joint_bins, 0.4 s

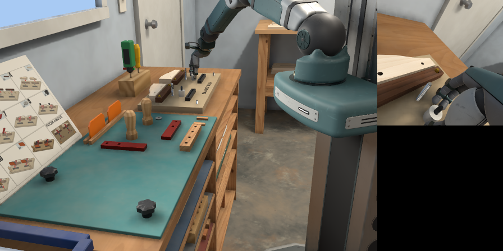R joints 81 66 58 16 16, 208 -751 849, 16 -2 -99, -7 -100 1, 30, tips 15 24 124, 24 69 126, 7 69 126. Torso joints 638. Base. Camera 612 814 1284, -21 -90 -39, -97 24 -3

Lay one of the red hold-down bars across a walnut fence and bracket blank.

128 120 130 135 128 79 128 128 128 128 128 128 128 128 128 128 128 128 128
